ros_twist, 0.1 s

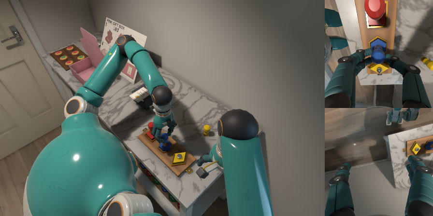R 330 -298 1141, 0 0 -100, 0 100 0, 126, tips 0 -75 146, 12 74 147, -12 74 147. L 346 30 965, 0 0 -100, 100 9 0, 26, tips 0 22 146, 12 -21 147, -12 -22 147. Base. Camera 89 -449 1702, 33 61 -72, 85 -52 -6

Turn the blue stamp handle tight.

right_twist: {linear: {x: 0.000, y: 0.000, z: 0.000}, angular: {x: 0.00, y: 0.00, z: 0.00}}
right_gripper: {position: 0.126}
right_thumb: {thumb_x: 0.000, thumb_y: 0.000, thumb_z: 0.000}
right_index: {index_x: 0.000, index_y: 0.000, index_z: 0.000}
right_middle: {middle_x: 0.000, middle_y: 0.000, middle_z: 0.000}
left_twist: {linear: {x: 0.000, y: 0.000, z: 0.000}, angular: {x: 0.00, y: 0.00, z: 0.00}}
left_gripper: {position: 0.009}
left_thumb: {thumb_x: 0.000, thumb_y: -0.076, thumb_z: -0.027}
left_index: {index_x: 0.000, index_y: 0.076, index_z: -0.014}
left_middle: {middle_x: 0.000, middle_y: 0.017, middle_z: -0.017}
cmd_vel: {linear: {x: 0.000, y: 0.000}, angular: {z: 0.00}}
